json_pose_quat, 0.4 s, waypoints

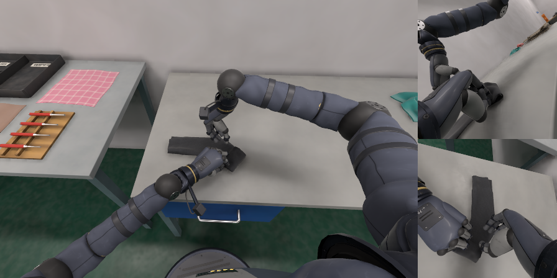R 493 -138 876, -36 -28 -89, 71 55 -45, 29, tips 15 25 124, 21 69 125, 4 69 126, -12 69 122, -28 71 109. L 425 -141 826, 30 -60 -74, -33 66 -67, 0, tips 21 -44 80, 17 -48 125, 6 -43 74, -10 -40 66, -22 -38 60. Base. Head -12 52. Camera 124 -15 1374, 60 -13 -79, -21 -98 0
{"right": {"position": [0.493, -0.138, 0.876], "rotation": [0.102, -0.428, -0.874, 0.208], "gripper": 0.029, "thumb": [0.015, 0.025, 0.124], "index": [0.021, 0.069, 0.125], "middle": [0.004, 0.069, 0.126], "ring": [-0.012, 0.069, 0.122], "little": [-0.028, 0.071, 0.109]}, "left": {"position": [0.425, -0.141, 0.826], "rotation": [0.081, -0.215, 0.908, -0.351], "gripper": 0.000, "thumb": [0.021, -0.044, 0.080], "index": [0.017, -0.048, 0.125], "middle": [0.006, -0.043, 0.074], "ring": [-0.010, -0.040, 0.066], "little": [-0.022, -0.038, 0.060]}, "base": [0.000, 0.000, 0.000], "head": [-0.209, 0.907]}

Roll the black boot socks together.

{"right": {"position": [0.477, -0.150, 0.882], "rotation": [0.059, -0.430, -0.893, 0.121], "gripper": 0.070, "thumb": [0.015, 0.005, 0.124], "index": [0.021, 0.089, 0.125], "middle": [0.004, 0.089, 0.125], "ring": [-0.012, 0.090, 0.122], "little": [-0.027, 0.089, 0.109]}, "left": {"rotation": [0.084, -0.215, 0.909, -0.348], "thumb": [0.021, -0.045, 0.080], "little": [-0.023, -0.038, 0.060]}, "base": [0.000, 0.000, 0.001], "head": [-0.207, 0.906]}
